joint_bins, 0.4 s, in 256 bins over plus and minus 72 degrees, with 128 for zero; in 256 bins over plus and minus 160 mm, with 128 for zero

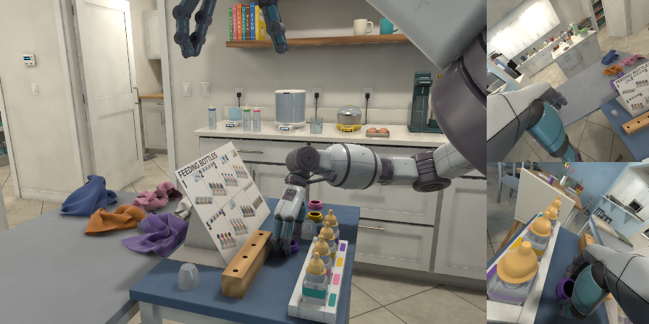R joints 59 43 -36 97 77 -74 -42, 696 -202 30, 0 -1 -100, 29 96 -1, 47, tips 21 22 153, 30 89 155, 5 90 155. L joints 121 46 -56 104 72 -104 49, 716 213 567, 0 0 -100, -100 0 0, 119, tips 22 14 152, 30 -130 154, 6 -130 154. Torso joints 465. Base. Camera 529 785 535, 29 -93 -25, -96 -29 -2

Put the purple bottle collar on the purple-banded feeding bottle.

142 126 125 123 142 106 104 69 128 128 128 128 128 128 128 128 128 128 128 128 128 128 128 128 255 128 128 128 128 128 128 128 128 128 128 128 128 128
